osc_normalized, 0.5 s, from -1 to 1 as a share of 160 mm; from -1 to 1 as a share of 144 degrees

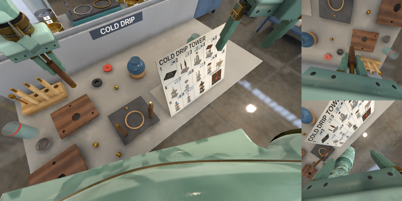R 350 -306 1100, 0 0 -100, -18 -98 0, 110. L 487 219 1002, 0 0 -100, -34 94 0, 21. Base. Camera 152 -15 1294, 45 -11 -89, -24 -97 0

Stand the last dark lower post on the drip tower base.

[0.000, 0.000, 0.000, 0.000, 0.000, 0.000, -1.00, -0.289, -0.693, -0.434, 0.004, 0.000, 0.353, 1.00, 0.000, 0.000, 0.000]
